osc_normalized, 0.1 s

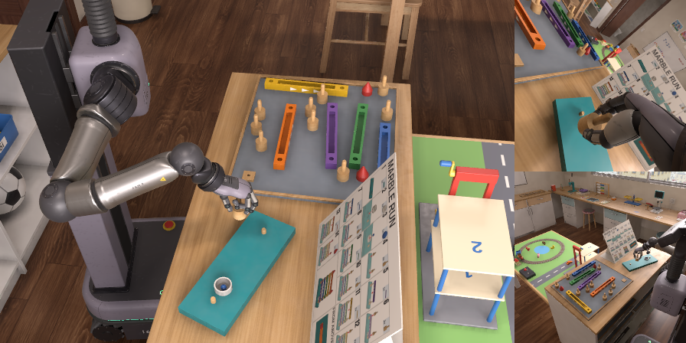R 367 -388 942, 0 1 -100, 100 3 0, 24, tips 15 21 105, 18 60 106, 3 56 106, -9 34 56. Base. Camera 422 -1283 1961, -1 70 -71, 100 -3 -3

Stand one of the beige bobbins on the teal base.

[-0.054, -0.164, 0.002, -0.002, -0.004, -0.097, 0.77, 0.000, 0.000, 0.000, 0.000, 0.000, 0.000, 0.000, 0.000, 0.000, 0.000, 0.000, 0.000, 0.000, 0.000, 0.000]
